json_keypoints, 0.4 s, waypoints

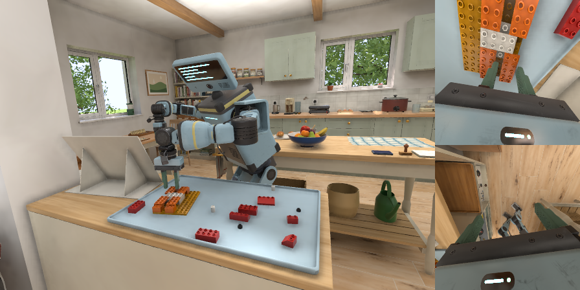R 408 -321 144, -1 0 -100, -57 -82 1, 110. L 516 337 58, 0 0 -100, 80 -60 0, 39. Base. Camera 712 1222 407, -42 -89 -21, -90 44 -5
{"right": {"points": [409.2, -320.5, 263.8, 445.4, -267.7, 143.3, 370.7, -374.1, 144.4]}, "left": {"points": [515.7, 337.6, 178.4, 539.3, 319.5, 58.4, 492.0, 354.6, 58.3]}, "base": [0.0, 0.0, 0.000]}

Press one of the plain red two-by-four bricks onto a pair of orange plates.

{"right": {"points": [409.3, -320.5, 263.5, 445.4, -267.7, 143.0, 370.7, -374.1, 144.1]}, "left": {"points": [511.9, 422.5, 188.0, 550.9, 391.3, 68.2, 473.4, 452.8, 67.9]}, "base": [-0.1, 0.0, 0.000]}
